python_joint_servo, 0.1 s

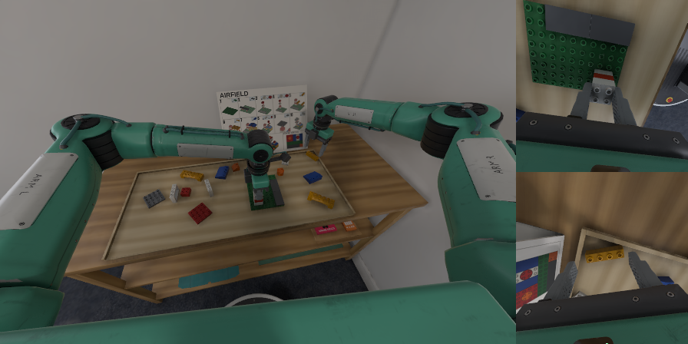R joints 95 34 -113 62 -76 74 -97, 746 -325 57, 0 1 -100, -84 -54 0, 77. L joints 91 13 -100 100 90 -80 2, 506 -42 71, 0 0 -100, -100 -8 0, 30. Torso joints 540. Base. Camera 136 -9 572, 68 -6 -73, -9 -100 0
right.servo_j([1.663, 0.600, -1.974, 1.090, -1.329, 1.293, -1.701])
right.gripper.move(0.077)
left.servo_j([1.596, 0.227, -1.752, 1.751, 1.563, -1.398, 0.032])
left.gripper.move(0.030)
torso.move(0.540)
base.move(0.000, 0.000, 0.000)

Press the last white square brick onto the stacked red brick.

right.servo_j([1.664, 0.602, -1.975, 1.092, -1.330, 1.293, -1.699])
left.servo_j([1.596, 0.227, -1.752, 1.752, 1.563, -1.398, 0.033])
left.gripper.move(0.045)
